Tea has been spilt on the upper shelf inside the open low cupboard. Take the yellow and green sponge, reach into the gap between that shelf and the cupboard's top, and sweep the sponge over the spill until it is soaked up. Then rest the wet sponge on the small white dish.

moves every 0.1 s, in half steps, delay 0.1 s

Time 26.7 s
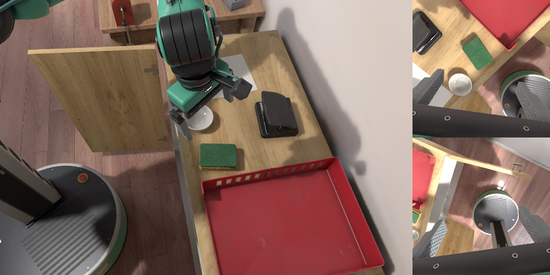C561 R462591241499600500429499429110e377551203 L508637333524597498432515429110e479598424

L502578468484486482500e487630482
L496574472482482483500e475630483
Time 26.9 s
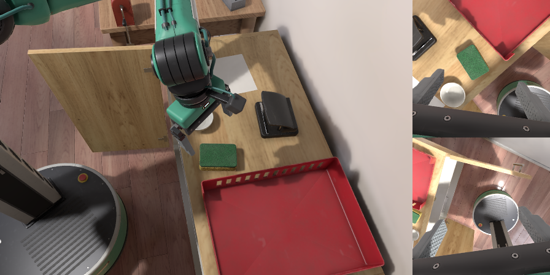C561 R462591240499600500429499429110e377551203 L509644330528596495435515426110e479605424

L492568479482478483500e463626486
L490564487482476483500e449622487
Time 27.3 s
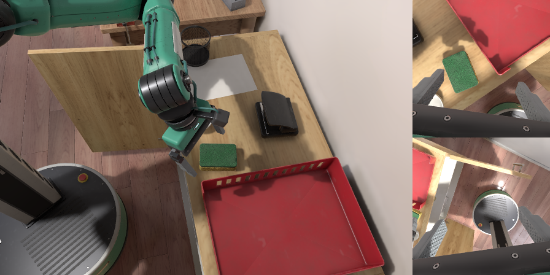C561 R462591240499600500429499429110e377551203 L508659326541591488449512415110e471631421

R496498500 L487546513484468486500e426594492
L485542521487468487500e420584493
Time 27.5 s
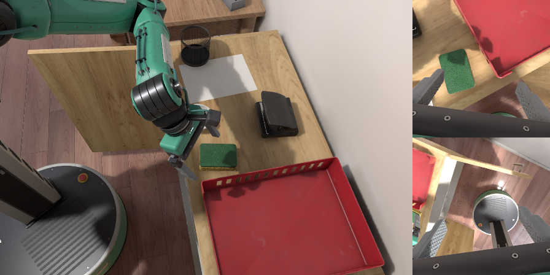C561 R462591241499600500429499429110e377551203 L507664326546588487459508409110e464642420

L484536527490468487500e420572493
L482532532491468489500e421564495
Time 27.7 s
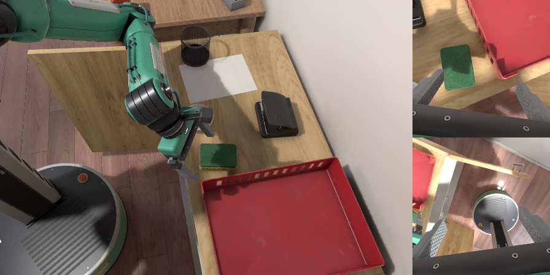C561 R462591241499600500429499429110e377551203 L506668329552585489470505405110e455651420

L483526534494472490500e427552496
L484520536495474492500e431542496
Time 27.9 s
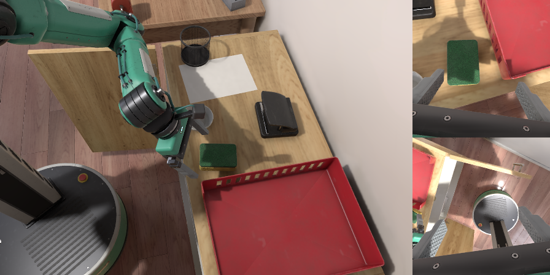C561 R462591241499600500429499429110e377551203 L505672332556583492481503402110e447658419

L485516533496476493500e440534495
L486512530497480492500e450526496
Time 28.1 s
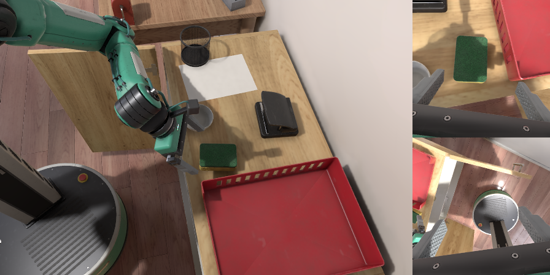C561 R462591241499600500429499429110e377551203 L503674335558581495490501400110e439662419

L487508525499484494500e463518497
L489506516500488496500e475512497
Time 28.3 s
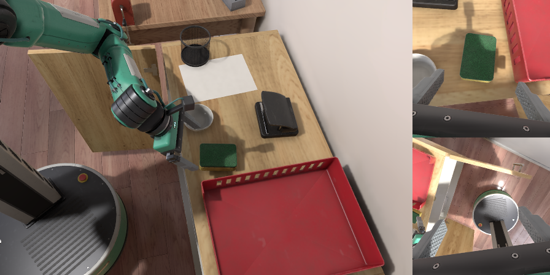C561 R462591241499600500429499429110e377551203 L502675338561579498497500400110e433665419

L494502509e489508497
hold
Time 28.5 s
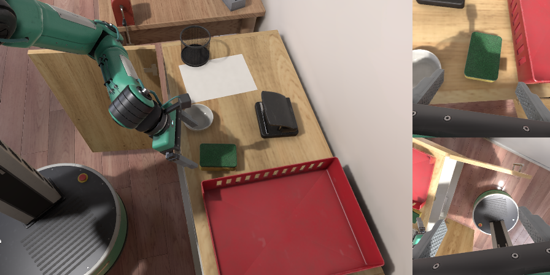C561 R462591241499600500429499429110e377551204 L501676340562579501501500400110e430666419

hold
hold
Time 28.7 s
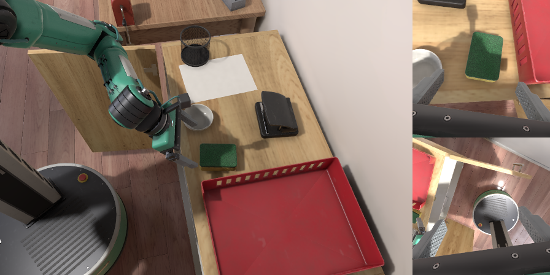C561 R462591240499600500429499429110e378551204 L502676340562579501501500400110e430667419

hold
hold
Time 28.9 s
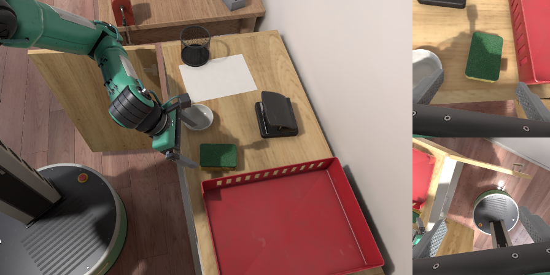C561 R462591241499600500429499429110e377551204 L502676340562579501501500400110e430667419

hold
L496496500
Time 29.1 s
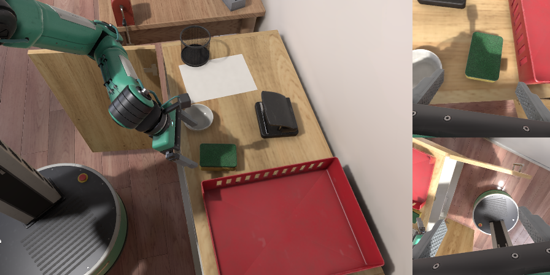C561 R462591241499600500429499429110e377551204 L502676340562579501501500400110e430667419

hold
L496496500
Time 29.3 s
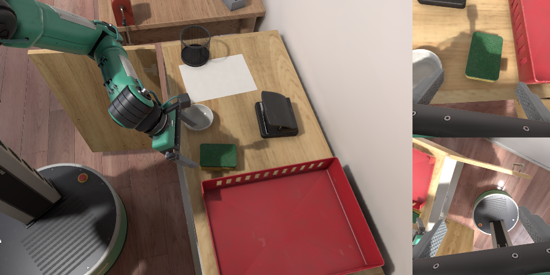C561 R462591241499600500429499429110e377551204 L501676340562579501501500400110e430667419

hold
hold
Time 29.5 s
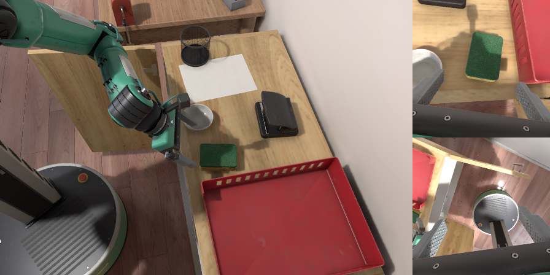C561 R462591241499600500429499429110e377551204 L501676340562579501501500400110e430667419

L506502499499500498472
L518508498500500496500
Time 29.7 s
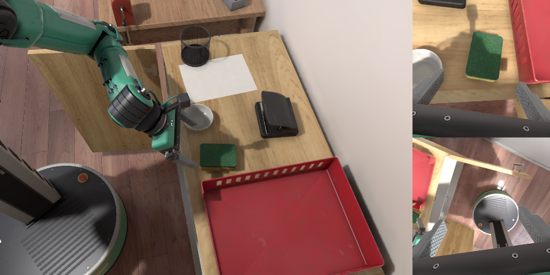C561 R462591241499600500429499429110e377551204 L501676340562579501501500400108e430667419

L536518497499502491500
L550526497499502487500
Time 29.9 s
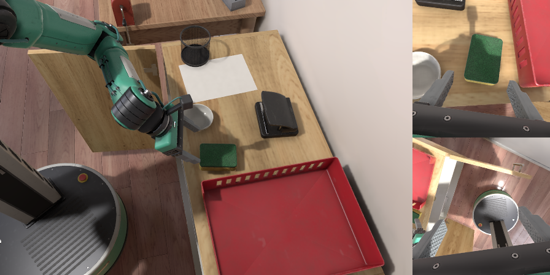C561 R462591241499600500429499429110e377551204 L504677340563578500501500400082e430667418

L554536497500502486500
L550542497502502487500
